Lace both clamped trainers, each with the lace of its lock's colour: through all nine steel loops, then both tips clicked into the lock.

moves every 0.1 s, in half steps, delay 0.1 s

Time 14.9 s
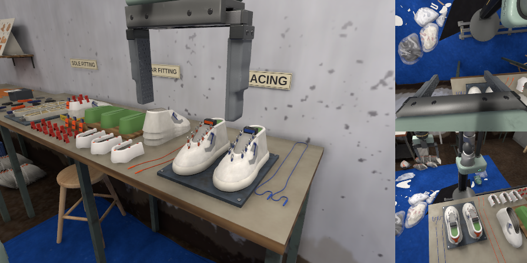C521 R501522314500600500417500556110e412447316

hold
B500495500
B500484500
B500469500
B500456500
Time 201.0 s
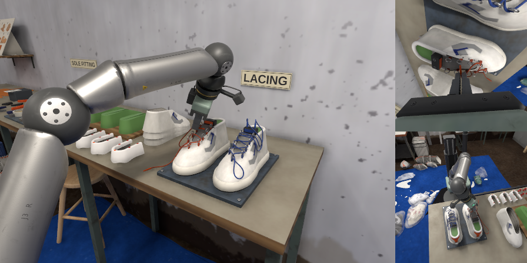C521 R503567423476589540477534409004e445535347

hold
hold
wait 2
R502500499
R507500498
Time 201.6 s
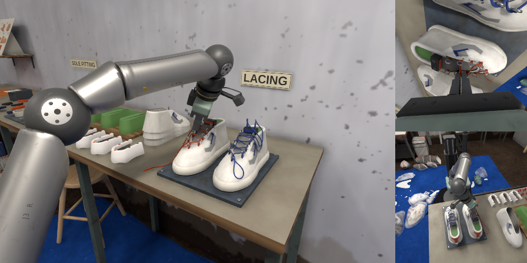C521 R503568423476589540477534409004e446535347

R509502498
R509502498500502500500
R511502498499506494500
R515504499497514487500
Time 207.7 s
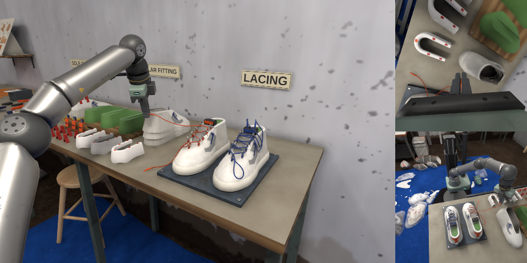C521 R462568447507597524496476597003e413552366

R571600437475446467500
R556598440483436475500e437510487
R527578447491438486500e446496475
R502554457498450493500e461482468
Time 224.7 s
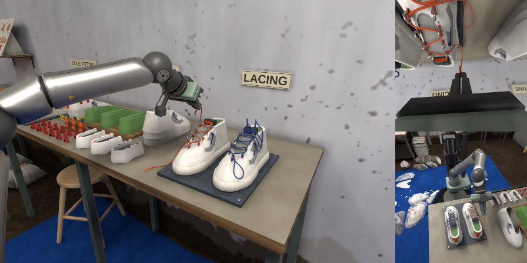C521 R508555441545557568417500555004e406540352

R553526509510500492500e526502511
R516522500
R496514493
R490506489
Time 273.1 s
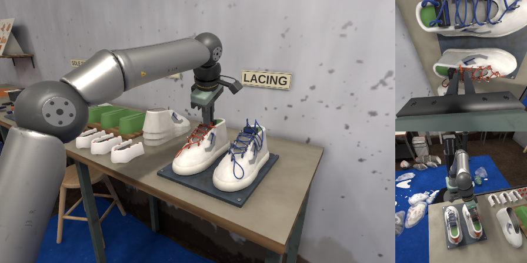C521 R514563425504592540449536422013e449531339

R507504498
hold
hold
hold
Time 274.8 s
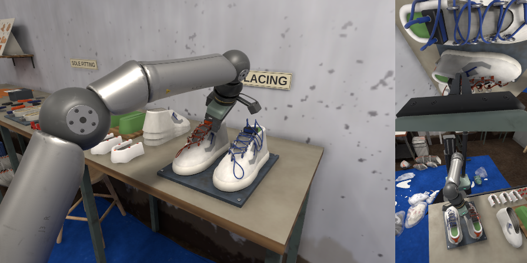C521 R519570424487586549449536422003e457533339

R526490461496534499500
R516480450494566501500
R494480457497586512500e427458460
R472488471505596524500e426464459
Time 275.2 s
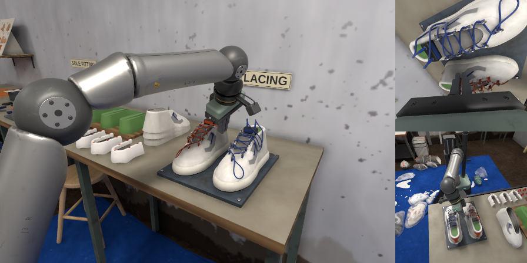C521 R523567416502587549425533443003e453529334

R460492486508598527500e433472461
R456494495509600529500e442480469
R459498507511600531500
R463500516513600532500
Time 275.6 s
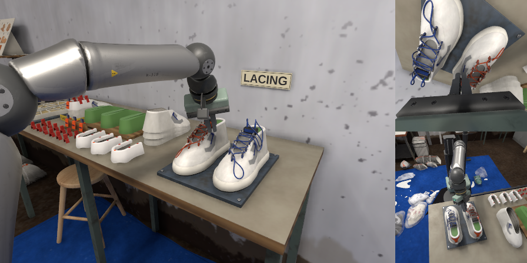C521 R514566413520587546402515514003e438522326

R465500524517598531500
R462500530521598532500
R460500536521598532500e456518545
R457502543521596532500
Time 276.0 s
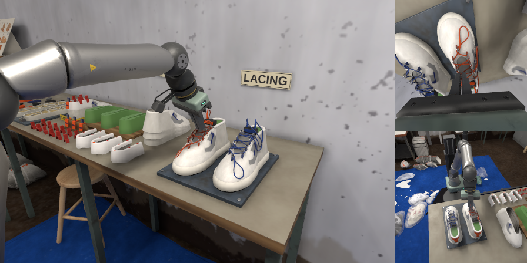C521 R506566419530587538438488577003e430523328

R446504551521594532500
R442506554519588533500
R429512565517572533500
R415514570513552532500
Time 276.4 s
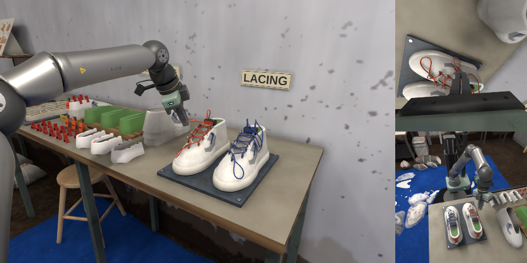C521 R494567430532590529505468595003e421530342

R394502565508520527500
R378490555505494522500e482512514
R370480544504482519500e483506504
R376480538502478519500e487504501
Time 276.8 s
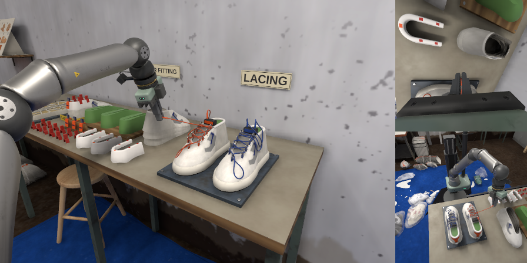C521 R469566444518594530522466592003e417535350

R402480523502478519500e498500500
R435488513500478516500e508502502
R485506501490478500500
R530526489480478483500
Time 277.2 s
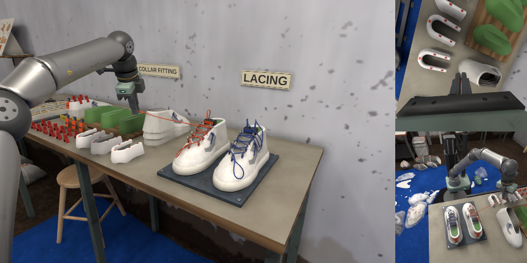C521 R451563448502595532510468594003e416536350

R563550478476478473500
R584564467474478471500
R588576462474478473500
R584580461476474473500
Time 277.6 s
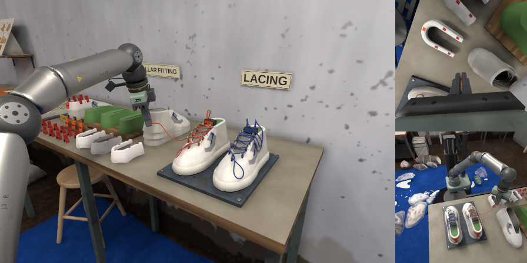C521 R465575443517597515489487598003e417539355

R564584456484454480500
R542584455493438488500
R514562458497446495500e491464451
R491538469499464498500
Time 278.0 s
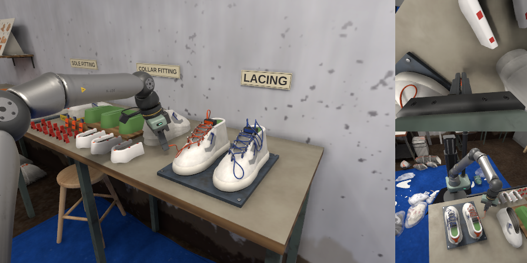C521 R478593433524596513453500588003e416536350

R482516481500482500500
R484504490500494500510
R488502497500500500500
R496500499
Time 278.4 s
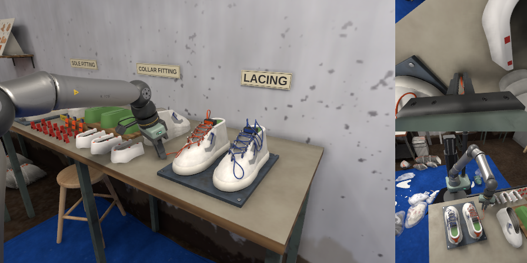C521 R474596429523596516443500582013e414531343

hold
R500498500498500501500
R500486500491500512500
R503472503487500521500
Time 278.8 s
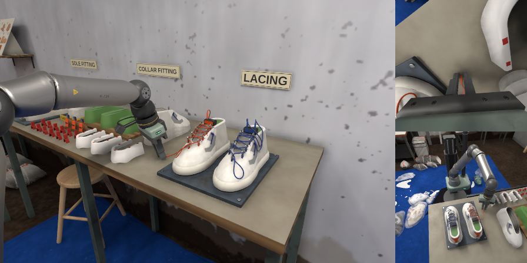C521 R474596429521597514443500582013e414532343

R525472516493500511500
R540480528503500497500
R530490522506500493500
R511498507503500497500
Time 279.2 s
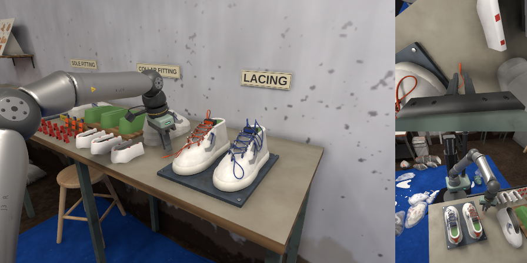C521 R480591433517598512443500582013e421535350

R500500500
hold
hold
hold
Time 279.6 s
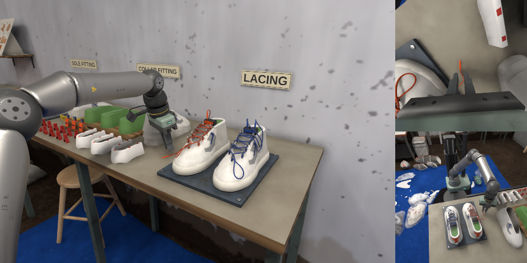C521 R480591434517598512443500582013e421536350

hold
hold
R500512498497506503500
R499526496497512505500
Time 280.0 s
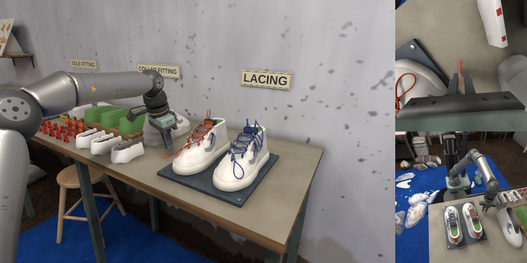C521 R480591433517598512443500582013e421535350

R499530498497508505500
R499524498
R502516500
R500508500
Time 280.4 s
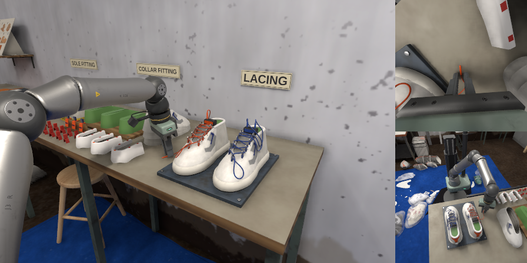C521 R480597433515598509447500585013e421537352

R500504500
hold
R500500500500500500487
hold
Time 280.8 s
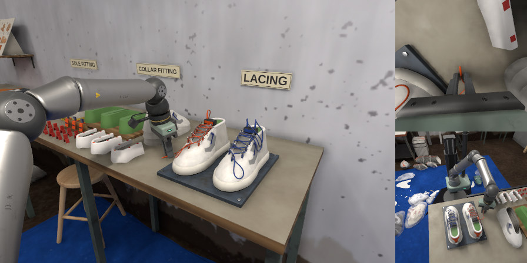C521 R480597433515598509447500585013e421537352

hold
hold
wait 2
R500474500
R502442500502498499500
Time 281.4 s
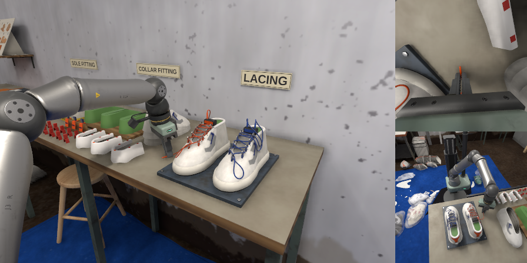C521 R480597433515598509447500585004e421537352

R511416505511482488500e498480473
R522402512522462477500e495466452
R534398512528450470500
R547404509530450468500
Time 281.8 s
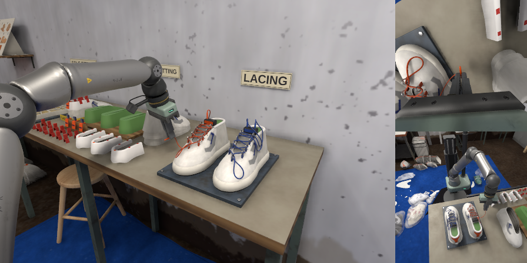C521 R483578435523594524432498573004e422533346

R557414495542466461500
R563424478556482456500
R573438462560492457500
R582458460555498462500
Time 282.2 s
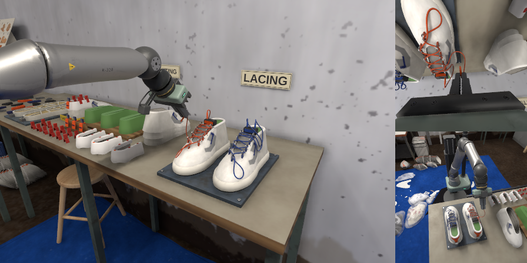C521 R497559432540570560417500555004e424521324

R582474483534500477500e520492470
R582488512e510510546
R574506541
R562522558
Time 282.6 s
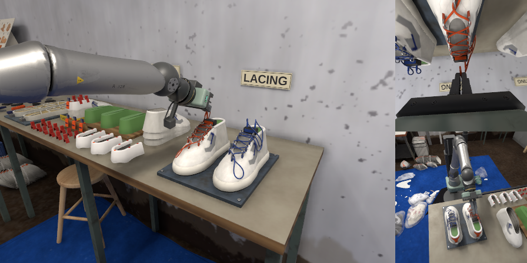C521 R515554431548550572417500555004e429519316

R539530553
R515524524
R498512500
R492506490
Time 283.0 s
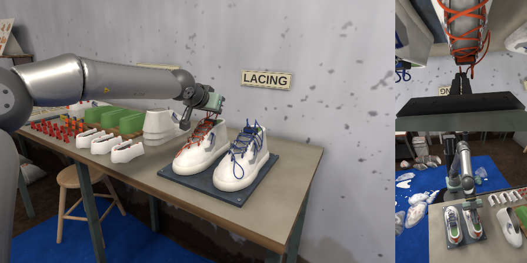C521 R522560439548550572416500555004e433523330

R489500487
R489502485
R489504485
R492502490
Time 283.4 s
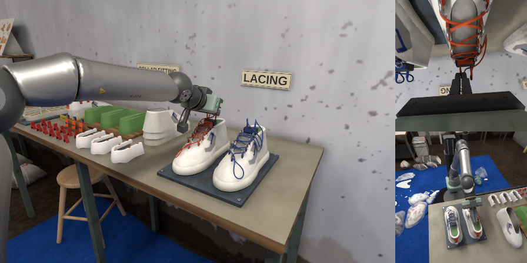C521 R520560437548549573416500555004e433522327

hold
R497502495
R497498497
R498488500
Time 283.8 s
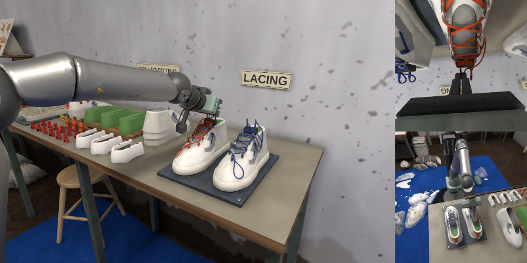C521 R520560436548549573417500555004e432522325

R498482500
R499484496
R494490492
R491498487
